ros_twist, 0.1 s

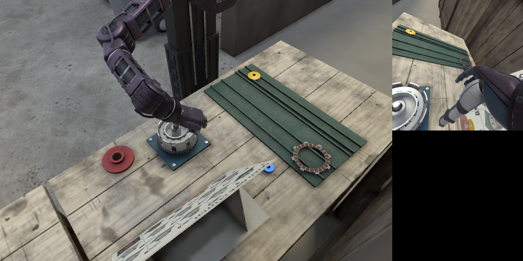R 427 -415 183, -13 8 -99, 57 82 -1, 53, tips 13 -12 103, 18 73 106, 5 34 54, -8 32 50, -18 32 46. Base. Camera 842 -694 792, -51 36 -78, 63 78 -5

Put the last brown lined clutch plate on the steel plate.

twist: {linear: {x: -0.008, y: -0.003, z: -0.087}, angular: {x: 0.00, y: 0.00, z: 0.00}}
gripper: {position: 0.053}
thumb: {thumb_x: 0.000, thumb_y: 0.000, thumb_z: 0.000}
index: {index_x: 0.000, index_y: 0.000, index_z: 0.000}
middle: {middle_x: 0.000, middle_y: 0.000, middle_z: 0.000}
ring: {ring_x: 0.000, ring_y: 0.000, ring_z: 0.000}
little: {little_x: 0.000, little_y: 0.000, little_z: 0.000}
cmd_vel: {linear: {x: 0.000, y: 0.000}, angular: {z: 0.00}}
